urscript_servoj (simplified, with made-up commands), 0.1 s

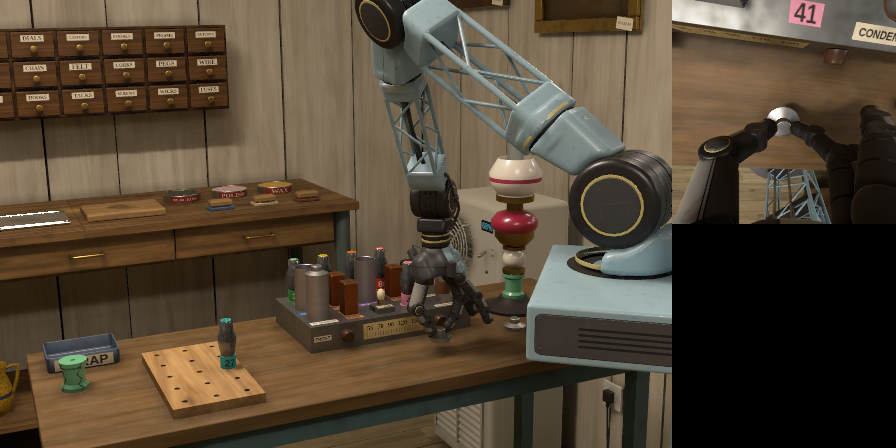R joints 14 49 -37 121 59 29 39, 431 -394 62, -3 -4 -100, -70 -71 5, 16, tips 0 -21 175, 30 106 171, 0 18 177, -30 104 172. Torso joints 563. Base. Camera 44 1346 669, 33 -92 -21, -94 -33 -3
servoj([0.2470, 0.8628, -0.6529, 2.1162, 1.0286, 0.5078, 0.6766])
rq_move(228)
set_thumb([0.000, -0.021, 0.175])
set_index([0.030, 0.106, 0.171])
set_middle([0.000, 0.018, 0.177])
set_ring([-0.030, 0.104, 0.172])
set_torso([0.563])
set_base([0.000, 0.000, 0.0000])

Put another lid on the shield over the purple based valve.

servoj([0.2227, 0.8523, -0.6869, 2.0999, 0.9917, 0.5431, 0.7164])
rq_move(253)
set_thumb([0.000, -0.009, 0.171])
set_index([0.030, 0.103, 0.173])
set_middle([0.000, -0.002, 0.169])
set_ring([-0.030, 0.098, 0.175])
